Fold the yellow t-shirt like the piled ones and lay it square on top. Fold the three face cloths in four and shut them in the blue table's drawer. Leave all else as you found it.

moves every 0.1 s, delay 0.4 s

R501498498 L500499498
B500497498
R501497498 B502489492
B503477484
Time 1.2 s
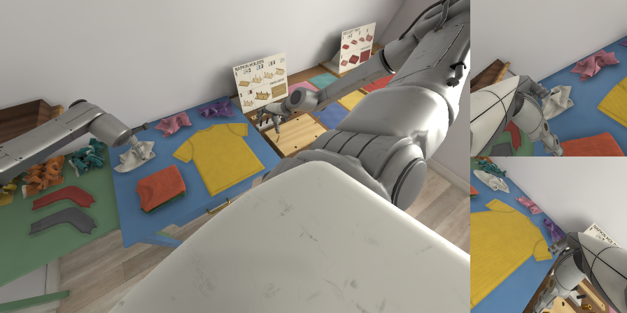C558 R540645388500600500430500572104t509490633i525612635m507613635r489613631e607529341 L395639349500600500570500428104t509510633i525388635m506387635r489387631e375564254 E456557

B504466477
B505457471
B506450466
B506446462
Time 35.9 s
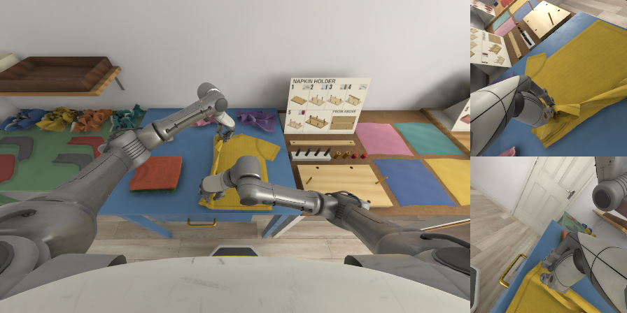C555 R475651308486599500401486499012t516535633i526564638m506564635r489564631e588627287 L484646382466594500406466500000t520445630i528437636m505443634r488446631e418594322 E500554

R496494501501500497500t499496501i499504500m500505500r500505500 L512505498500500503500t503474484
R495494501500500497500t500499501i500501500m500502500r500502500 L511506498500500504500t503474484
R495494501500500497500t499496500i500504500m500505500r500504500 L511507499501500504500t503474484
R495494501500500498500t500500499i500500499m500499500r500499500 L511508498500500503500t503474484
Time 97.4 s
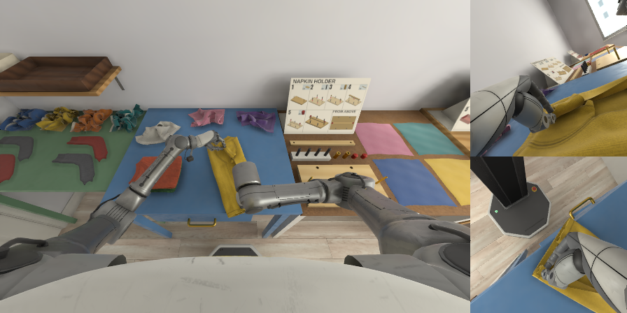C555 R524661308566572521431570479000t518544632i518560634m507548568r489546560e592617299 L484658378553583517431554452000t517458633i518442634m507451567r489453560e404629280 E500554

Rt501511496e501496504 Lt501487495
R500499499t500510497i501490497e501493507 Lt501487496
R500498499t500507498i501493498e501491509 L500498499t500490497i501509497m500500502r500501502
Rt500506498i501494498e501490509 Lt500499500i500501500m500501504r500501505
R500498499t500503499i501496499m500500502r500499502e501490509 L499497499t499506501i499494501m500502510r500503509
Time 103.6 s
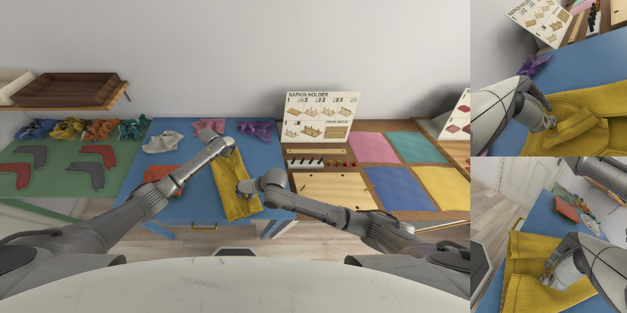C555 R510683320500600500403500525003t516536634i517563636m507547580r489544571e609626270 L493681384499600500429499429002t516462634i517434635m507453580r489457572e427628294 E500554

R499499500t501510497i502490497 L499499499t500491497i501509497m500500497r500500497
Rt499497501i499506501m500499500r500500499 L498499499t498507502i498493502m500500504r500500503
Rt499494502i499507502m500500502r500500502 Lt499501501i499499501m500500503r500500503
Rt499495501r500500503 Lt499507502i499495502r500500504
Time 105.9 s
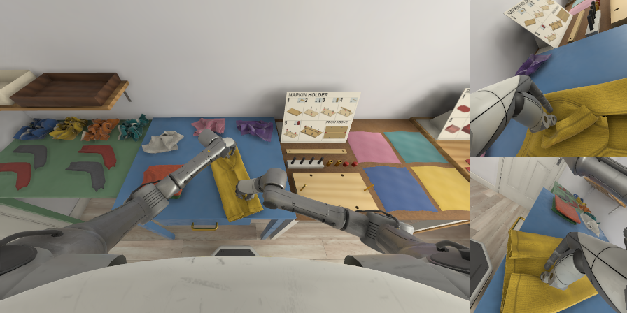C555 R510683321500600500403500525000t517538634i517562636m507547580r489543572e608626270 L493682384499600500429500429000t517461634i517437636m507453580r489457572e427628294 E500554

R495501494500505500500 L505500497500505500500
R493501491500506500500 L508500495500506500500
R493501490500507500500 L509500494500507500500
R493501491500507500500 L509500494500507500500
R493501491500506500500 L508500494500507500500
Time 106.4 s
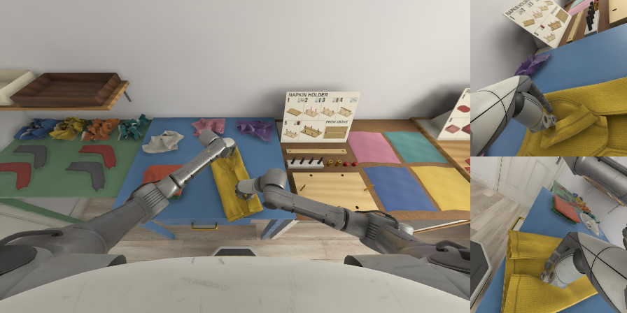C555 R510683320500600500404500527000t516538635i517562636m507547580r489543572e608626270 L493683384499600500428500431000t517461634i517437635m507453580r489457572e427628294 E500554

R493501491501506500500 L508500493500506499500t500501500
R493501491501507500500t500500499 L509501493500506499500
R494502491500506500500 L508501493500506500500
R494502491500506500500 L508501492500506500500
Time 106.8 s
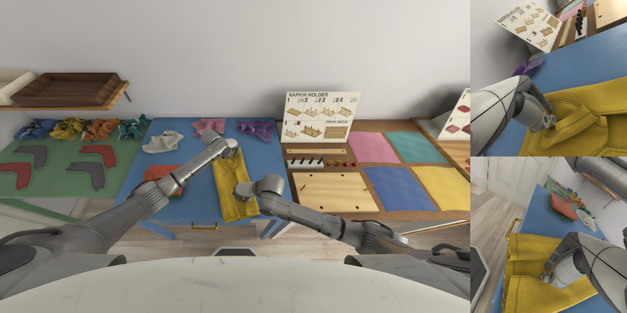C555 R507683317500600500407501536000t516538635i517562636m507547580r489543572e605631264 L497683382499600501421500438000t517462634i517437635m507453580r489457572e427627296 E500554

R494501491500506501500 L508501492500506500500
R494501491500506500500 L508500492500506500500
R494501491500505500500 L508501492500506500500
R494501492500505500500t500499501i500501500 L507501492500505500500
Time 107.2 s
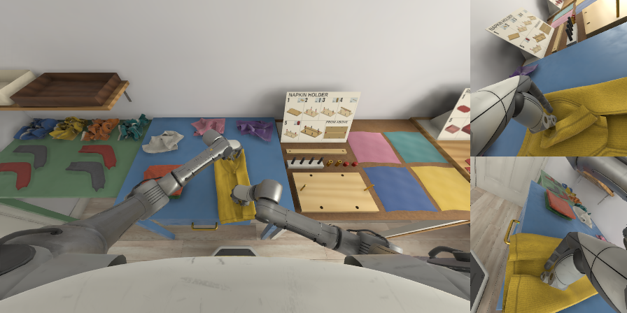C555 R505683314500600500410501544000t517539634i517562636m507547580r489543572e601635258 L500683380499600501416500445000t516462634i517437635m507453580r489457572e428626297 E500554

R496501494500504500500 L505501493499504499500
Lt500499500
hold
L500501499500500500500
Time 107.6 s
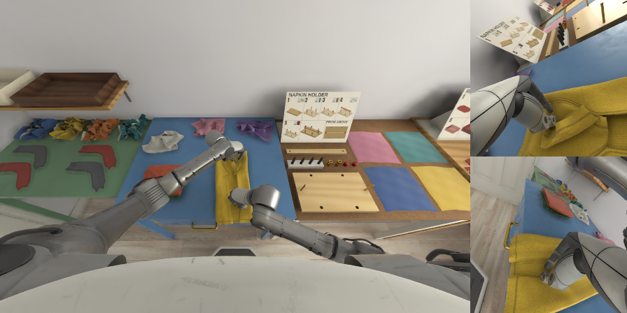C555 R502683311500600500414500551000t517539634i517562636m507547580r489543572e597638252 L504683377499600501412500453001t516462634i517438635m507453580r489457572e428625297 E500554

hold
hold
Rt500499501
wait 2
R500500498t499496500i499503500 L500499499t499503500i499496500
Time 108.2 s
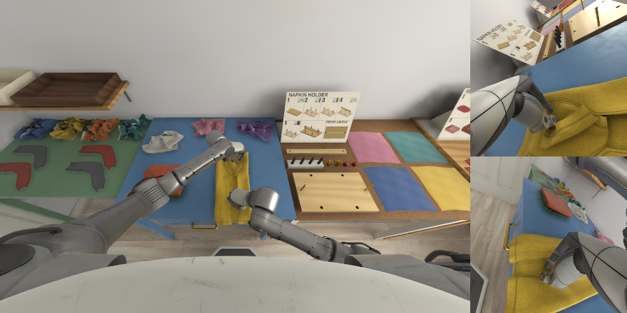C555 R501683310500600500416500554000t517539635i517563636m507547580r489543572e595639250 L504683376499600500411500455000t517462634i517438635m507453580r489457572e428625298 E500554

R500498498t500498500i500501500 L500497499
R500494499t499494500i499504500 L500493499t499506500i499493500
R501490499501502500500t500497500i500501500 L500489498500498500500t499504501i499496501
R503485499501506500500t499496500i499504500 L496483495500493500500t499506500i499496500
R506481498500510500500t500501500i500501500 L490478492500489500500t500502500i500499500
R509477497500512500500t500498500i500505500 L483473487500487500500t499504500i500496500
R511477497501513500500t500500499i500502500 L479472483500486499500t500499500i500499500
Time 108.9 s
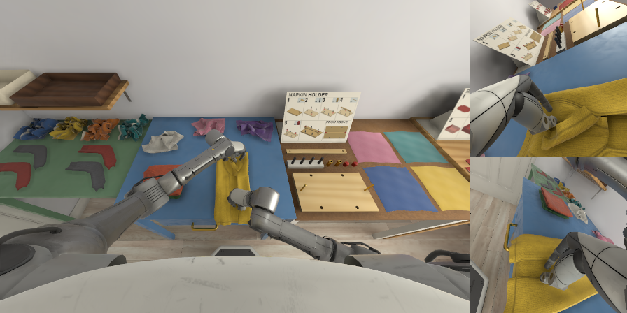C555 R501682310500600499416500554003t516536635i517564636m507547580r489543572e595639249 L504682376500600500411500455005t516464634i517434635m507453580r489457572e427625298 E500554

R511481497502513502500t499496500i499505500 L479477481500486498500t500503500i500496500
R510486497502513504500t500499500i499501500 L480483479500485496500t500500499i500499500
R511489496503513506500t499496500i499504500 L478487475501484495500t500504500i500496500
R512491495504513508500t500499500i500501500 L476488469502485494500t500501500i500499500
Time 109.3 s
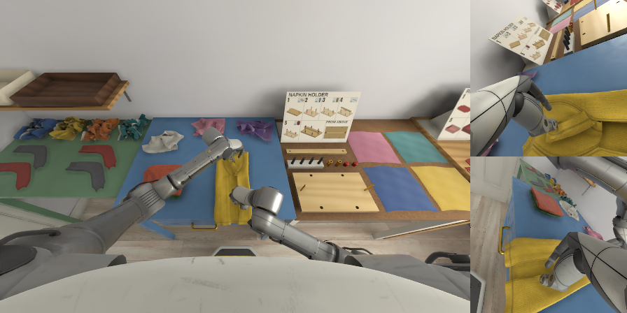C555 R504675309500600500423500564007t516534635i517567635m507547580r489543572e594640245 L501673373500600500418500443011t515469634i516431636m507453580r489457572e423628293 E500554

R512492494504513508500t499496500i500505500 L475489464501486494500t499504500i499496500
R512492494504513507500t500499500i500501500 L475490462501486494500t500501500i500499500
R511493494504512507500t500496500i500504500 L476491461501486494500t499504500i499496500
R510494494504512507500t500499500i500501500 L477492460501486495500t500501500i500499500
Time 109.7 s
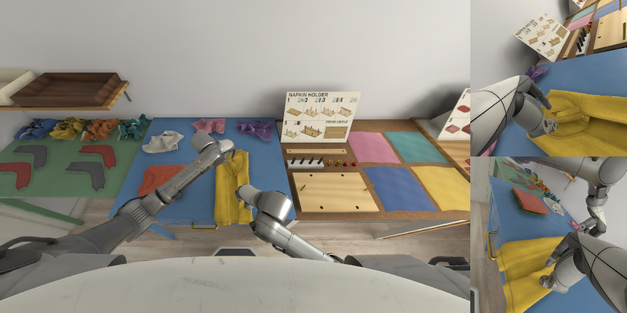C555 R509668308494600503437494578011t515531634i516570635m507547580r489543572e593641234 L492665364505600502433505426014t515471634i517428636m507453580r489457572e417634279 E500554

R509495493504512507500t500496500i500504500 L479493459501486495500t500504500i500496500
R508496493504512507500t500499500i500501500 L482495458501485494500t500501500i500499500
R506497492504512507500t499496500i499504500 L488497457502486494500t499504500i500496500
R503499491505512507500t500499500i500501500 L494499458504487494500t500501500i500499500
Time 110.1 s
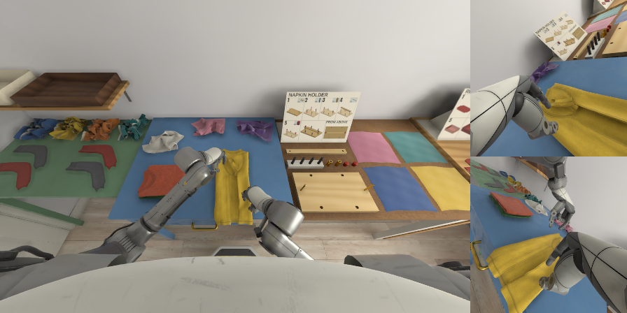C555 R514665307484598511454483587016t515528634i516573635m507547580r489543572e592640218 L482660349514599506450512414019t515474634i516425636m507453580r489457572e413641258 E500554

R500501491507510506500t500496500i500504500 L501503456507490494500t500504500i500496500
R498503491507507505500t500499500i500501500 L506507454509492495500t500501500i500499500
R496504490507506504500t500496500i500504500 L510510453510493495500t500504500i500496500
R495506489508506504500t500499500i500501500 L512512455511494495500t500501500i500499500e522473425
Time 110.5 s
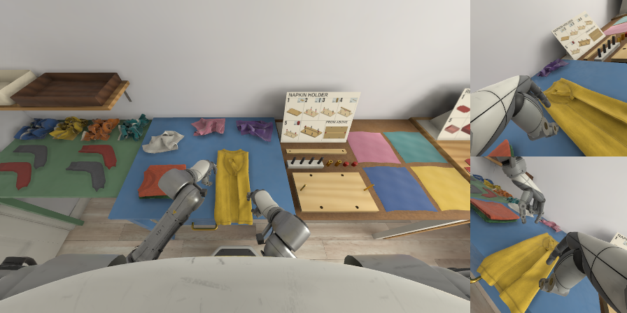C555 R517663305476595519472474593020t514525634i517576635m507547580r489543572e585637202 L475658333521597512471518406023t514476634i516422636m507453580r489457572e415643233 E500554

R494508488509507505500t500496500i500504500 L513516456511494495500t500504500i500497500e521468431
R494509489508507504500t499494500i500506500 L513518459511494495500t499506500i500494500e534465437
R496506493505504503500t499491500i500510500 L509513474507496496500t499508500i500493500e519478463
L505506490503499498500e487495494
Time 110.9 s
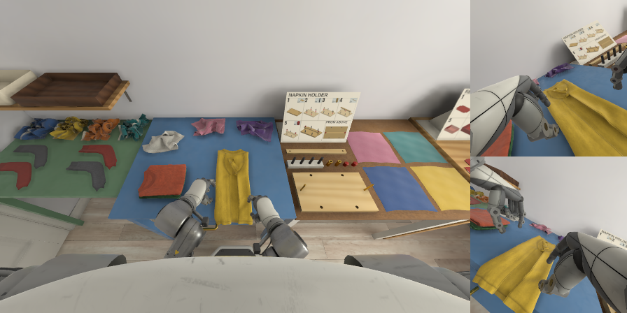C555 R516664302472591531486464592024t514523634i517579635m507547580r489543572e574633187 L476659315526593526486531406027t514479634i516419636m507453580r489457572e425639200 E500554

L503502500e464505512
Rt500498500 Le456506520
Le453506525
Le450505531
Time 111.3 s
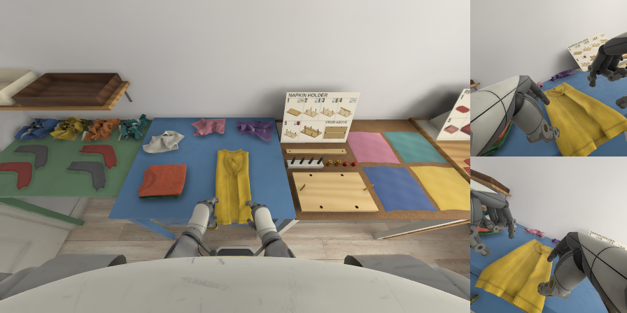C554 R514666299470585543496454588034t513516634i517586636m507547580r489543572e557625174 L480665301529586542496544410036t513485634i516413636m507453580r489457572e435627177 E500554

Le448504537
Le449502544
Le451500550
Le458498551
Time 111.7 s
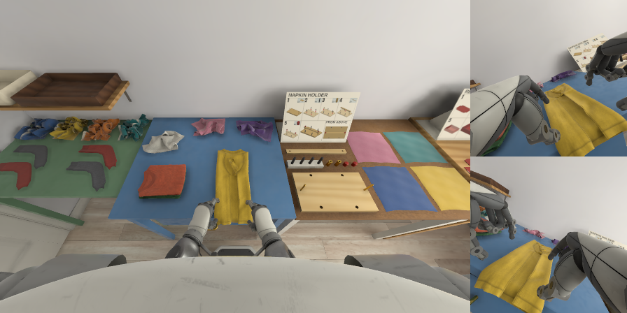C555 R514667298469585543496453588040t512512634i517590635m507547580r489543572e556625173 L481665300529586542496545411040t512488634i516411636m507453580r489457572e419629184 E500554

Re514503504 L500500501e474498534
Re528507509
Re536508513
R502500499500500500500e540508517
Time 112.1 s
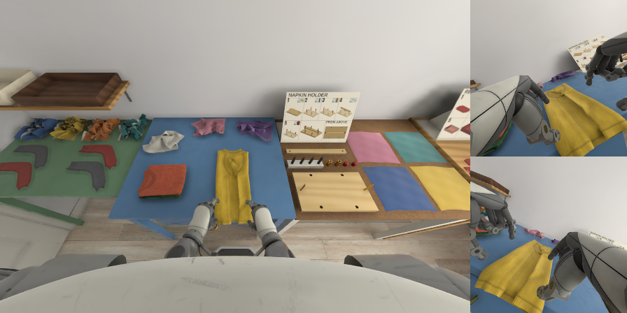C554 R514666298469585543496453588041t512512634i517590635m507547580r489543572e557625174 L481665300530586542496545411040t512488634i516411636m507453580r489457572e398630202 E500554

Re545508522
Re550509529
Re552508536
Re552506543
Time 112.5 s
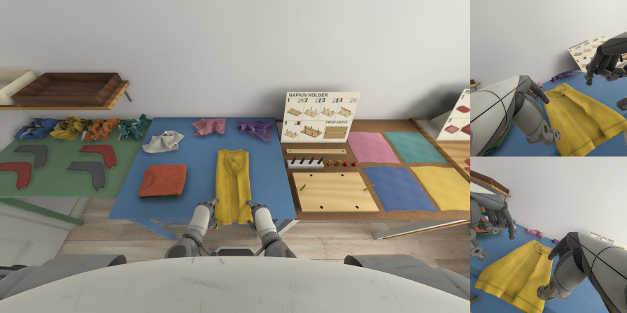C555 R514666298470585543496453588041t512512634i517590635m507547580r489543572e566627177 L481665300530586542496545411040t512488634i516411636m507453580r489457572e391629210 E500554

Re550504549
Rt500499500i500501500e544502551 L500501499501500500500t500501500i500499500
R501505496504502501500e525499528 L500507492506498499500i500498500
R500511491510503502500 L501515484512496497500
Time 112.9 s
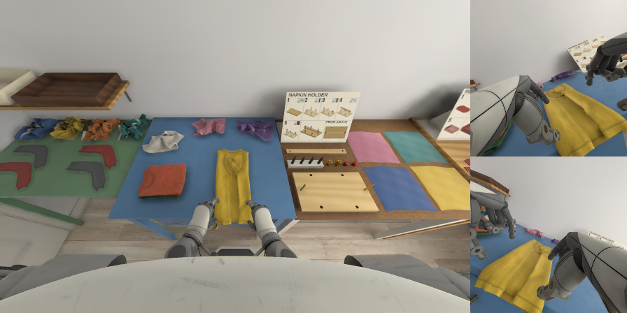C554 R514666298470585543496453588041t512512634i517590635m507547580r489543572e586630188 L481665300530586542496545411040t512488634i516411636m507453580r489457572e391629210 E500554

R499517487514502502500 L502523479515497498500
R498522487516500501500 L502526481516500499500
R499528489517500501500 L501529487517501499500
R500532491516499501500e501508528 L500532491517501500500e499509529
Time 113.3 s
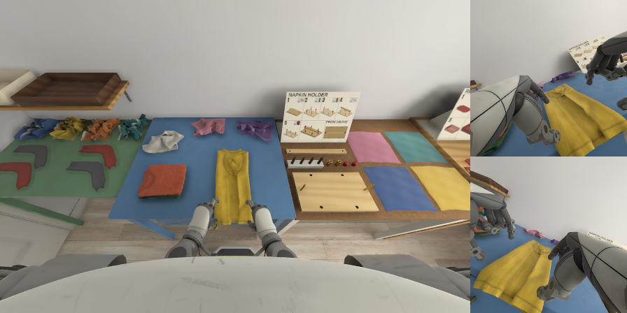C555 R514667298470584546498451587041t512511634i517591635m507547580r489543572e602631205 L481666299530584545497548412042t512489634i516410636m507453580r489457572e392629207 E500554

R500536491516499500500e495511530 L500534493517501500500
R500536492516500500500 L500533495516501500500
R499524494511500500500 L501522497510500500500
R499509497 L501508499504500500500
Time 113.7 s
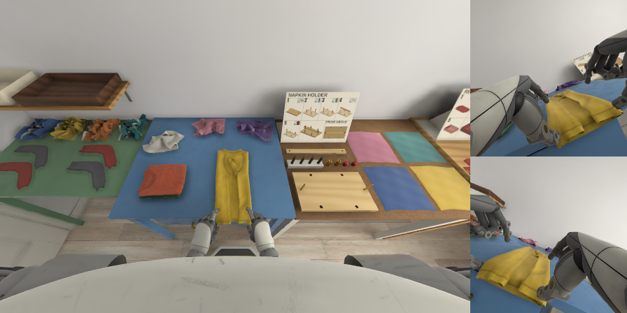C554 R514676294470570565500432574042t512511634i517591635m507547580r489543572e603632208 L481676293530571564501567426042t512489634i516409636m507453580r489457572e393629207 E500554

hold
L500500500
hold
hold
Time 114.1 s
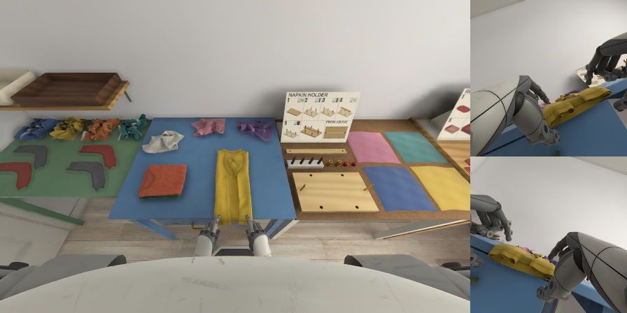C555 R513688290469554578500418557042t512511634i517591635m507547580r489543572e599636217 L482688290531555578501582442042t512489634i516409636m507453580r489457572e397635216 E500554

hold
L500500500
R501500500
hold
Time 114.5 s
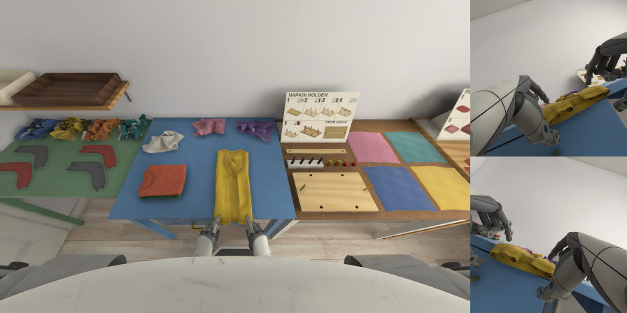C555 R513689291470555578500418557042t512511634i517591635m507547580r489543572e599636217 L482689291531554578500582443042t512489634i516409636m507453580r489457572e398635217 E500554

R500500500
hold
R499500502 L501500503
R499501507 L501501507
R499501511 L501502511
R499501512 L500501512
R499501512500499500500 L500501512
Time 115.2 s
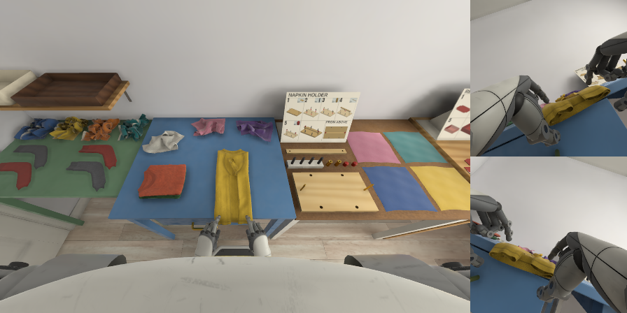C555 R514689291470555578500418557042t512511634i517591635m507547580r489543572e599636217 L482689291531555578500582443042t512489634i516409636m507453580r489457572e398635217 E500554

R499500512 L500501512
R499500512 L501501512
R499500512500500501500 L501500512
R499498510i500498500 L500498509t500499500i500502500
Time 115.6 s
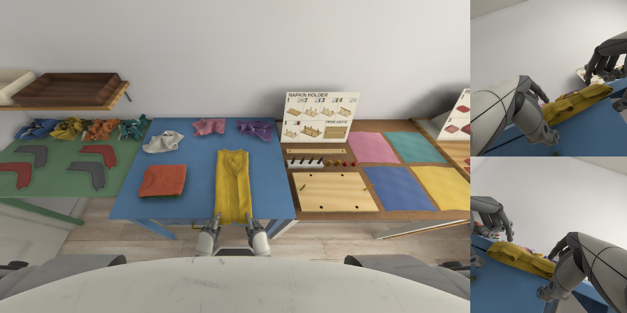C555 R513689294470555578500418557042t512511634i517591635m507547580r489543572e598637220 L482689295531554578500582443042t512489634i516409636m507453580r489457572e398636219 E500554

R500494504t500498500i500499500 L500494504t499500500
R500491499t500503500i500494500m500500499r500500499 L500490500t500495500i500506500m500500499r500500498
R500489497t500500499i500498500m500501500r500501500 L500489498t500499500i500501500m500500501r500500499
R500490498t501504500i500495500m500500501 L500490497t500498500i500503500r500499500
